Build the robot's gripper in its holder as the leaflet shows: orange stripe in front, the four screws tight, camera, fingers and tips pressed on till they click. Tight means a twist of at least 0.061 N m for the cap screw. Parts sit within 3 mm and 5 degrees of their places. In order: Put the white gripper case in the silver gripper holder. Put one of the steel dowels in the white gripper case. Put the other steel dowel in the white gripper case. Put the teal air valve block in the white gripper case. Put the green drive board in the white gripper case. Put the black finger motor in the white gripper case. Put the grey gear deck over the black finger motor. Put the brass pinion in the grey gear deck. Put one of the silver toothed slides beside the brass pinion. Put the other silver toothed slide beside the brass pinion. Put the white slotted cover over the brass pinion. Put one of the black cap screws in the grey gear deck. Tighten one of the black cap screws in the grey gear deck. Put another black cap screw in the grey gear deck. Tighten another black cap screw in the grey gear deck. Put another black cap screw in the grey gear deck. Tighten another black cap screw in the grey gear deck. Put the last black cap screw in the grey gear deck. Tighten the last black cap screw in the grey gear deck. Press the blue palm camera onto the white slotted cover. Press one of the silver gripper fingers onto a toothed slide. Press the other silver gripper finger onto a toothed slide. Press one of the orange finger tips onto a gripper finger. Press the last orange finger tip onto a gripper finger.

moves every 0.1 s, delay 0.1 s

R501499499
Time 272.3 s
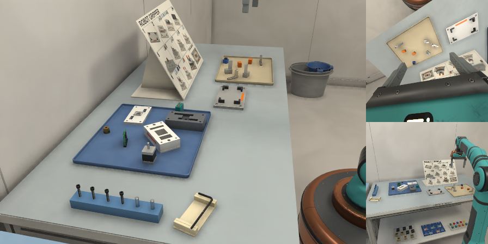C529 R557559563500600500457500410110

R498496496
R494490490500501500470
R486488479500503500500
R478489466500506500500
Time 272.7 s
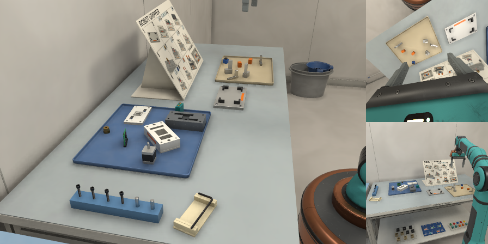C529 R556558561500600500456500410089

R467493452500508500500
R460496441500509500500
R455498434500510501500
R453499431500510501500
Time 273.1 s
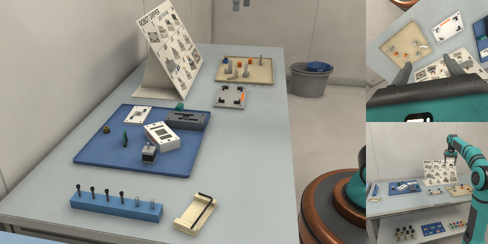C529 R545556544501600500448501415080

R452499430499511501500
R452500430499511500500
R452505431499511500500
R453511431499510500500
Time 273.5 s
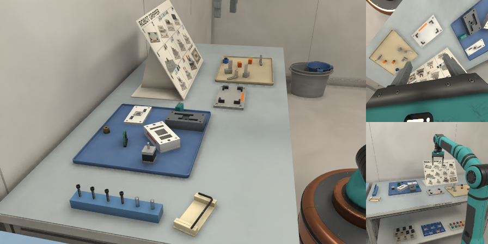C529 R529556519500600501437501422080

R453522431499510501500
R453534431499511501500
R452544431499511501500
R452550432499511500500
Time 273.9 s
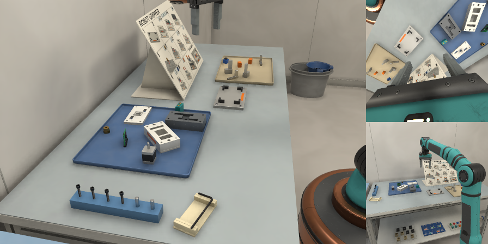C529 R513564495500600501428501431080

R452553432499510500500
R453555432499511501500
R453555433499511501500
R454555434500511501500
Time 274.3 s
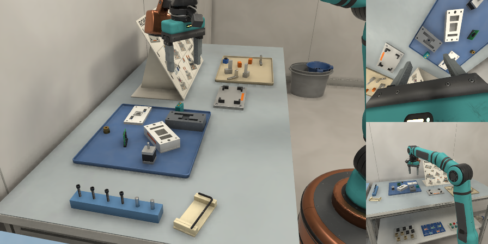C529 R496583470500600500419500441080

R459552441500509501500
R466547450499507501500
R477536466499505501500
R486524480
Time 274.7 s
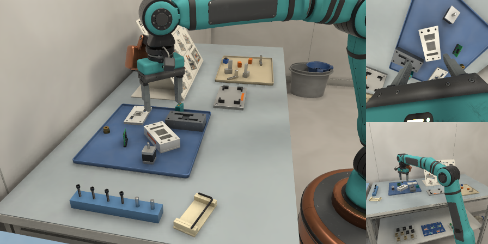C529 R483601449500600501414500450080

R494513491499502500500
hold
hold
R501499501
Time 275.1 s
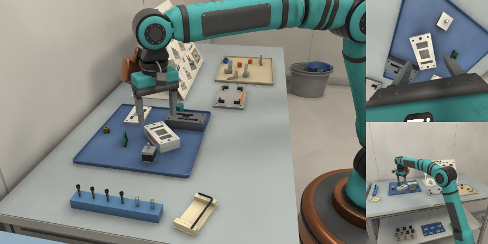C529 R481606445500600500412500452080

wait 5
R502497500
hold
hold
R502498501
